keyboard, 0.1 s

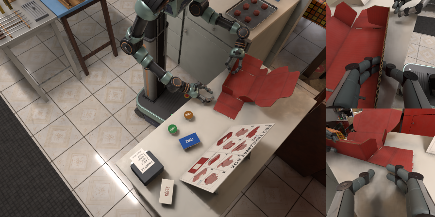R 293 1157 744, 93 37 -6, -6 0 -100, 26, tips 0 -22 145, 12 21 146, -12 21 146. L 440 1155 917, -21 70 -69, -91 12 40, 0, tips 0 7 142, 12 -6 144, -12 -8 145. Base. Camera 2024, 1 87 49, 100 -1 0

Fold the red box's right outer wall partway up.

R> a2 f1 w1 x1 L> a1 r6 w1 e1 thumb 0 2 2 index 0 -2 1 middle 0 -2 1
